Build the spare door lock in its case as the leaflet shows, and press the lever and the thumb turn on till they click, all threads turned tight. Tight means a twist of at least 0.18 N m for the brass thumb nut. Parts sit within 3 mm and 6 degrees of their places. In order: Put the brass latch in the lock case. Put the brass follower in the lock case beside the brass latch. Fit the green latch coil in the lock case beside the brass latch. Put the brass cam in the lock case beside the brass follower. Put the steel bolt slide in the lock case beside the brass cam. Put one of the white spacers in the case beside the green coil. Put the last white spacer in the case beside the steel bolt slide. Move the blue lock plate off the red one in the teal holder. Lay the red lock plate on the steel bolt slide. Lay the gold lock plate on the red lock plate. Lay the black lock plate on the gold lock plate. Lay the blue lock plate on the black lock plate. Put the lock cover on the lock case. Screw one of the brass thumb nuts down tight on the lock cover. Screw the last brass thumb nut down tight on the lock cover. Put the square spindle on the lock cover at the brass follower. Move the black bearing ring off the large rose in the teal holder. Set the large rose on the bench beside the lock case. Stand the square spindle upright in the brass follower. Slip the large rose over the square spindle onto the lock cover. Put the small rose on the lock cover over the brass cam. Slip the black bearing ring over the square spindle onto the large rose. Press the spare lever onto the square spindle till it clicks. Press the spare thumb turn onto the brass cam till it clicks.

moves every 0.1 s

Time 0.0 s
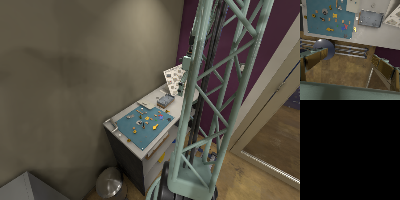C537 R564608422500600500565500576176e538453331 E450537

hold
R495498500500503500500
R486496500500508500500
R472491500500515500500
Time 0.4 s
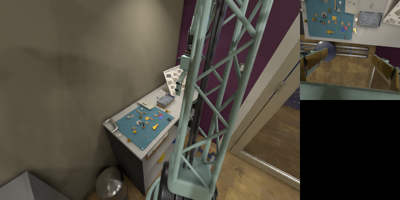C537 R560607422500600500572500570176e537452330 E450537

R459487500500523500500
R451485500500529500500
R450485500500531501500
R452487500500531502500
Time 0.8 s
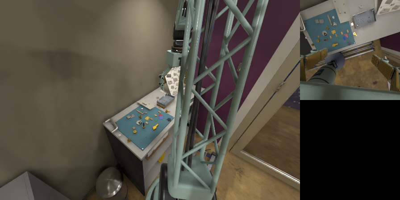C537 R540601422502600501595498532176e529450325 E450537

R452487500500531502500
R452488500500531502500
R451489500500531502500
R452490500500530503500
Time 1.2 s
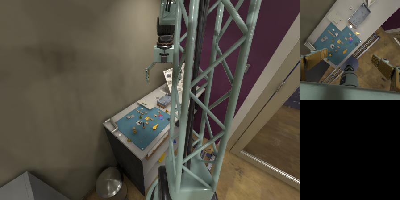C537 R519595422502600501599498485176e521449322 E450537

R451490500500530503500
R451491501500530503500
R454492501499527502500
R459494500499523502500
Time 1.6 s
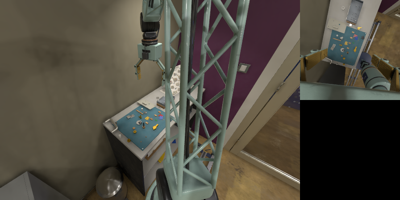C537 R500592423502600500585498448176e515449321 E450537

R469496501500516503500
R480497500500510503500
R491499500
R497500500500501502500
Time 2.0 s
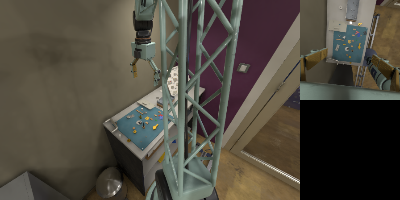C537 R491591423501600500575499433176e512449322 E450537

hold
hold
hold
E498501
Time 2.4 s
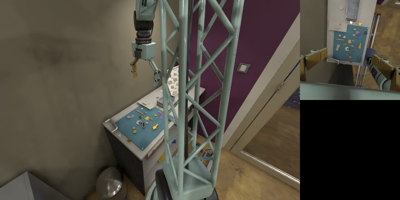C537 R491591423500600500575500433176e512449321 E450537

E491506
E485511
E486511
hold
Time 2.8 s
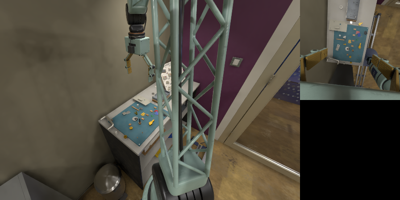C539 R481590423500600500578500437176e507448322 E447539

hold
hold
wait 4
R500503500
R500509500e500509501
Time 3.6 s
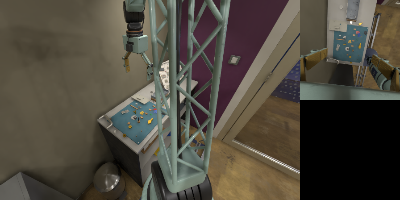C539 R479590422500600500578500438176e506448323 E447539

R500516501e500518500
R500523500e500523501
R500526500e499522503
R500524500e499521502
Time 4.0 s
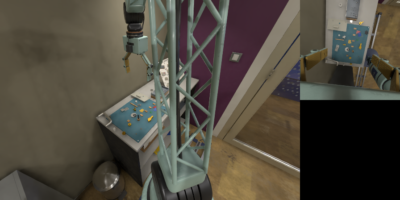C539 R479591423500600500578500438176e506448324 E447539

R500520500e500520500
R500519500e500520499
R500521500e500521500
R500521500e500521500
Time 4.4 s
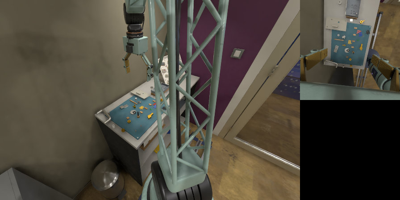C539 R479591423500600500578500438176e506448324 E447539

R500520500e500521500
R500520500e500521500
R500520500e500521500
R500516500e501520498
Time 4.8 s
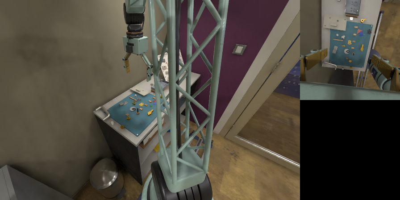C539 R479591423500600500578500438176e506448324 E447539

R500509500e501515497
hold
hold
hold
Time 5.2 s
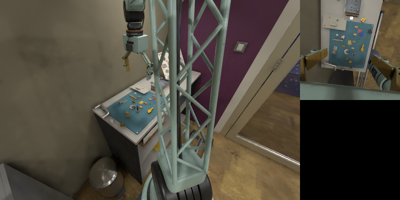C539 R479589423500600500578500438176e507448323 E447539

hold
hold
R508504495500500500460
R517508489500500500460
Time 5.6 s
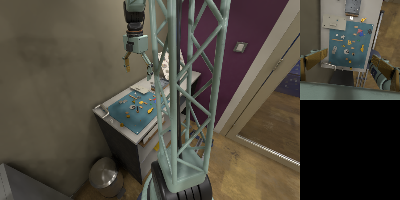C539 R479590422500600500578500438176e507448322 E447539

R530517481500501500460
R537527476500501500460
R539540475500500500460
R533550479500500499460
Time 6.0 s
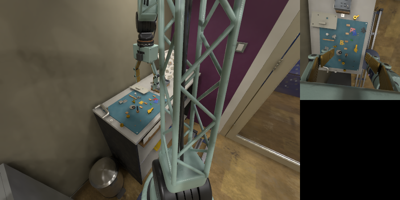C539 R495602412498600500578501438124e512447319 E447539

R524559485500501498460
R516563489499501498460
R509560494500500498464
R505553497500500499500
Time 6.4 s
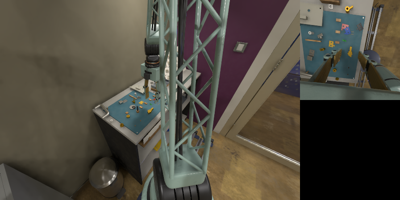C539 R503628407499600499577500437067e512451334 E447539

R502538498
R501523500
R500511499501500499500
R500506500
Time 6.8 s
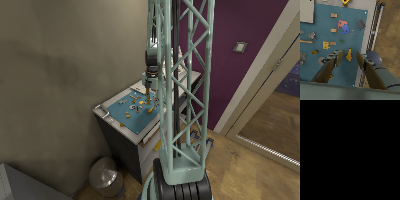C539 R503640407500600499577500437059e511456344 E447539

hold
hold
hold
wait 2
R500506500500500500462
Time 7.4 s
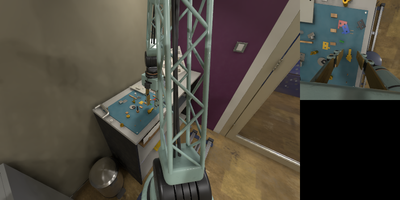C539 R503640407500600500577500437059e511456345 E447539

R499512501500499500500
R499515502
R500512501
R500509500
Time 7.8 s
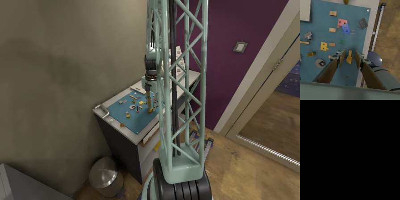C539 R503646407500600499578500437035e510459350 E447539

R500506500
R500503500
hold
R500501499
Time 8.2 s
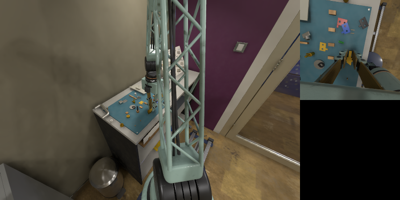C539 R503648407500600500578500437021e510459351 E447539

hold
hold
hold
R500499500500500500487
hold
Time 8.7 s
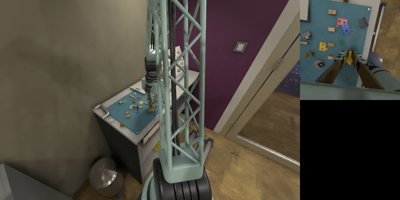C539 R503648407500600500578500437021e510459351 E447539

hold
hold
hold
R500500500500500500495
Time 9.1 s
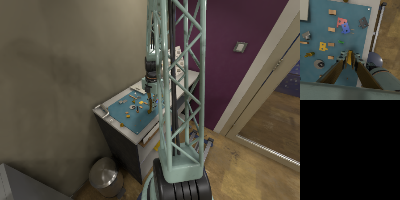C539 R503648407500600500578500437011e510459351 E447539

hold
hold
R500491501500502500500
R500480503500505500500
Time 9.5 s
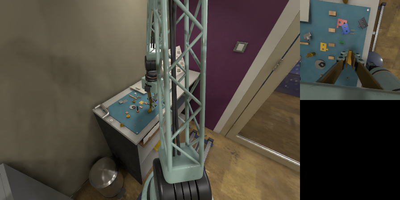C539 R503645407500600500576500435011e510459350 E447539

R502472514500513500500
R505470530500521500500
R508472547499529500500
R509478558500534500500
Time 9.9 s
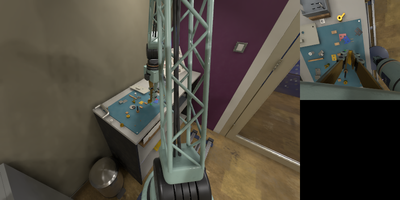C539 R506632422500600499549499413011e512457347 E447539

R509485564500537500500
R510489564501537499500
R510493564502537499500
R509496564503537499500
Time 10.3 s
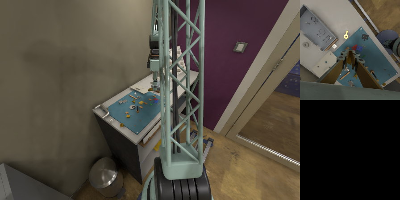C539 R510628449500600497495497400011e514464361 E447539

R510499566503537499500
R511502565503535499500
R510508559503531500500
R507513549503526500500
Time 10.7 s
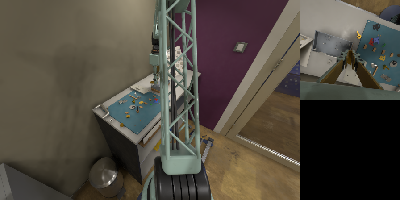C539 R514629475499600497448497415011e517476378 E447539

R504515531504517499500
R502515513503508499500
R501510503
R501507501
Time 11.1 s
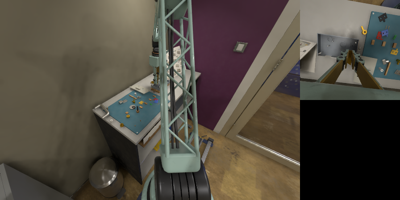C539 R515634481500600500439500421011e517482385 E447539

hold
R500501500
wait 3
R500500500
R500501500
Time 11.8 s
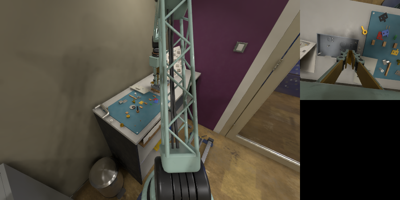C539 R515635481500600500439500421011e517482385 E447539

R500503500499500499500
R500505500
R500506500
R500506500
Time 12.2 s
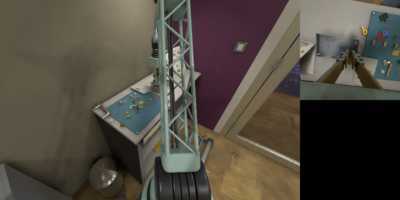C539 R515637481501600499439500421011e517483386 E447539

R500499500
R500499500
hold
hold
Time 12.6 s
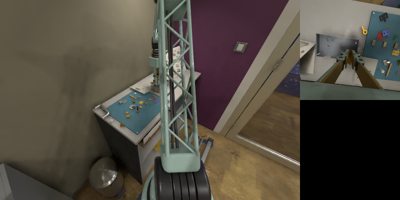C539 R515637481501600499439500421011e516483386 E447539

hold
hold
hold
R501500501
hold
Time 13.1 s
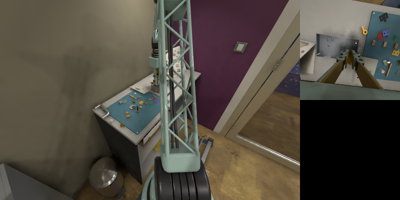C539 R515637481501600499439500421011e517483386 E447539

hold
R499500500
R499500499
R499500498
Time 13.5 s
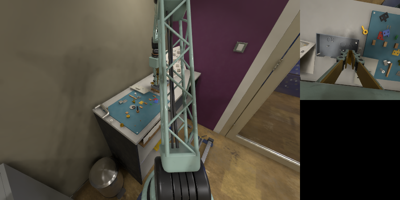C539 R515637481501600499439500421011e516483386 E447539

hold
hold
hold
hold
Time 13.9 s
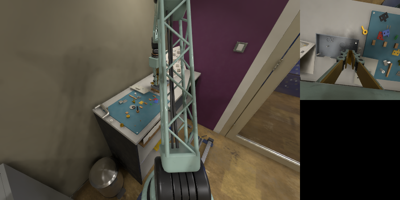C539 R515637481501600499438500421011e516483386 E447539

R500500500
hold
hold
hold
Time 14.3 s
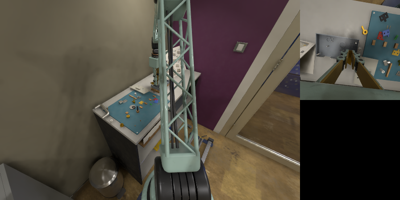C539 R515637481501600499439500421011e516483386 E447539

R500501500
hold
R500501500
hold
hold
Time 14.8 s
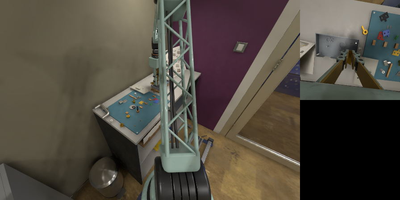C539 R515637481501600499439500421011e516483386 E447539

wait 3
R500500500
R500501500
R500503500
R500505500
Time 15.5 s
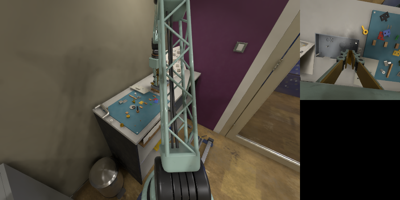C539 R515638481501600499439500421011e516484387 E447539

R500506500
R500505500
R500505500
R500505500
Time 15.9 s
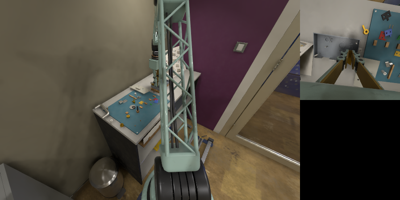C539 R515641481501600499439500421011e516485388 E447539

R500505500
hold
hold
hold
